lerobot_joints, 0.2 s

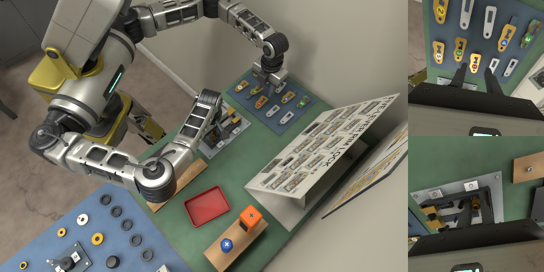R joints 93 7 -102 94 -87 78 -64, 383 43 30, 0 1 -100, -49 -87 0, 20. L joints 88 43 -87 80 89 -92 101, 523 250 76, 0 0 -100, 89 -45 0, 41. Torso joints 382. Base. Camera 551 -396 896, -20 43 -88, 95 31 -6
{"right_j1.pos": 93.4, "right_j2.pos": 7.1, "right_j3.pos": -101.7, "right_j4.pos": 94.3, "right_j5.pos": -87.1, "right_j6.pos": 78.1, "right_j7.pos": -63.9, "right_grip.pos": 18, "left_j1.pos": 88.4, "left_j2.pos": 42.7, "left_j3.pos": -86.7, "left_j4.pos": 80.2, "left_j5.pos": 88.7, "left_j6.pos": -91.9, "left_j7.pos": 100.8, "left_grip.pos": 37, "t1.pos": 382.2, "forward.pos": 0.0, "left.pos": 0.0, "turn_left.pos": 0.0}

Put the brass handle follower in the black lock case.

{"right_j1.pos": 93.5, "right_j2.pos": 7.1, "right_j3.pos": -101.6, "right_j4.pos": 94.4, "right_j5.pos": -87.1, "right_j6.pos": 78.1, "right_j7.pos": -63.8, "right_grip.pos": 30, "left_j1.pos": 88.4, "left_j2.pos": 42.7, "left_j3.pos": -86.7, "left_j4.pos": 80.2, "left_j5.pos": 88.7, "left_j6.pos": -91.9, "left_j7.pos": 100.8, "left_grip.pos": 37, "t1.pos": 382.2, "forward.pos": 0.0, "left.pos": 0.0, "turn_left.pos": 0.0}
